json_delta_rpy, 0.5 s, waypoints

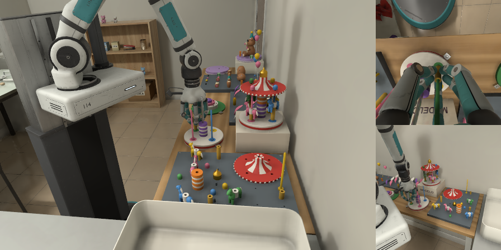R 316 315 50, 2 0 -100, 47 88 0, 19, tips 0 -18 146, 16 -6 147, 10 13 147, -10 14 147, -17 -5 147. Base. Camera 908 -453 533, -56 68 -46, 79 61 -7

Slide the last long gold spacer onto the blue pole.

{"arm": {"position": {"x": 18.8, "y": -12.3, "z": 152.5}, "grip": 0.13, "thumb": {"thumb_x": 0.0, "thumb_y": -0.9, "thumb_z": 0.0}, "index": {"index_x": 2.2, "index_y": 0.1, "index_z": -0.1}, "middle": {"middle_x": 0.9, "middle_y": 1.7, "middle_z": 0.0}, "ring": {"ring_x": -0.6, "ring_y": 1.3, "ring_z": 0.0}, "little": {"little_x": -0.8, "little_y": 0.0, "little_z": 0.1}}, "base": {"forward": -0.2, "left": 0.1, "turn_left": 0.0}}
